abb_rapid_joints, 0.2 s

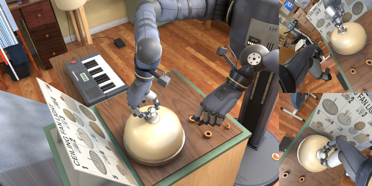R joints 104 25 -95 71 90 -90 68, 620 -133 178, -38 16 -91, 84 -36 -41, 25, tips 15 24 125, 24 63 126, 6 65 126, -10 40 66, -21 39 60. L joints 105 32 -94 108 72 -70 61, 540 40 184, 0 0 -100, -94 34 0, 32, tips 16 -14 108, 16 -79 109, 6 -44 74, -10 -40 66, -21 -39 60. Torso joints 659. Camera 1018 266 778, -49 -55 -67, -68 73 -9
T_ROB_R: MoveAbsJ [103.8,25.1,-95.4,70.8,89.6,-89.9,68.2], vmax, fine, tool0;
T_ROB_R: g_MoveTo 24.7;
T_ROB_R: Set_thumb [15.3,24.2,124.8];
T_ROB_R: Set_index [23.9,63.1,125.8];
T_ROB_R: Set_middle [6.2,64.8,125.9];
T_ROB_R: Set_ring [-10.3,39.9,66.0];
T_ROB_R: Set_little [-21.3,38.9,59.7];
T_ROB_L: MoveAbsJ [105.3,32.5,-93.9,108.3,71.8,-70.2,61.3], vmax, fine, tool0;
T_ROB_L: g_MoveTo 32.3;
T_ROB_L: Set_thumb [15.5,-14.3,107.7];
T_ROB_L: Set_index [15.8,-79.4,108.7];
T_ROB_L: Set_middle [6.5,-43.6,74.0];
T_ROB_L: Set_ring [-9.7,-40.0,65.8];
T_ROB_L: Set_little [-21.3,-38.8,59.8];
Set_torso [658.5];

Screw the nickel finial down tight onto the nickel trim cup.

T_ROB_R: MoveAbsJ [103.8,25.3,-95.5,71.1,89.5,-90.1,69.8], vmax, fine, tool0;
T_ROB_R: g_MoveTo 7.2;
T_ROB_R: Set_thumb [17.3,50.2,116.8];
T_ROB_R: Set_index [21.9,53.1,121.8];
T_ROB_R: Set_middle [6.2,55.8,120.9];
T_ROB_R: Set_ring [-10.3,39.9,63.0];
T_ROB_R: Set_little [-20.3,38.9,56.7];
T_ROB_L: MoveAbsJ [105.3,32.2,-93.9,108.2,71.7,-70.2,61.5], vmax, fine, tool0;
T_ROB_L: g_MoveTo 32.5;
T_ROB_L: Set_thumb [15.5,-14.1,107.7];
T_ROB_L: Set_index [15.8,-79.5,108.7];
T_ROB_L: Set_middle [6.5,-43.9,73.8];
T_ROB_L: Set_ring [-9.8,-40.0,65.8];
T_ROB_L: Set_little [-20.7,-38.6,59.3];
